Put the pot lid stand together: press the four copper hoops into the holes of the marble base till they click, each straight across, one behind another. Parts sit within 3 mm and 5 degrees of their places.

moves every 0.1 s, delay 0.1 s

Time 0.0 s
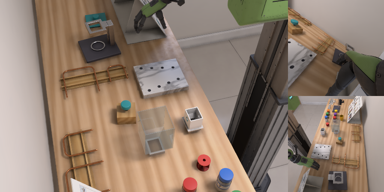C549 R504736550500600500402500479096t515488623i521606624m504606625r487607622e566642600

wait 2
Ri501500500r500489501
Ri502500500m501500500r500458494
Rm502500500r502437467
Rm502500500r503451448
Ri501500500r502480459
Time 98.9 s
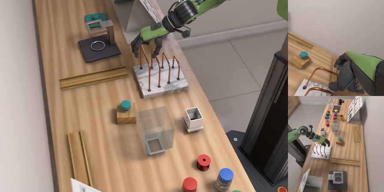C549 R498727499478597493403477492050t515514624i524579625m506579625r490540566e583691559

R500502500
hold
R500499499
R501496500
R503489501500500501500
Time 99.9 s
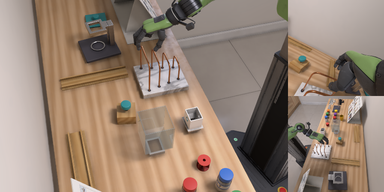C549 R500716499474596492404474493050t515514624i524579625m506579625r490540566e580685565

R513475500501500502500
R511483500
R507491500
R503497500
R501499500
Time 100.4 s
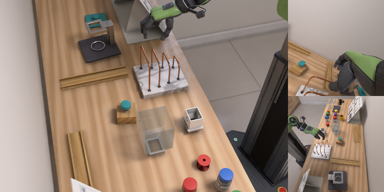C549 R506705500472596492405471493050t515514624i524579625m506579625r490540566e576677572

hold
hold
hold
hold
hold
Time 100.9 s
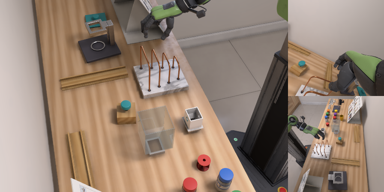C549 R507704500472596493405471493050t515514624i524579625m506579625r490540566e576676572

hold
hold
hold
hold
hold
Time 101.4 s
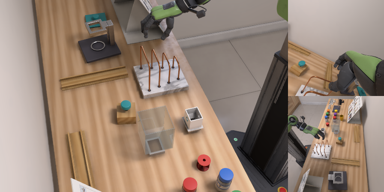C549 R507704500472596493405471493050t515514624i524579625m506579625r490540566e576676572

done
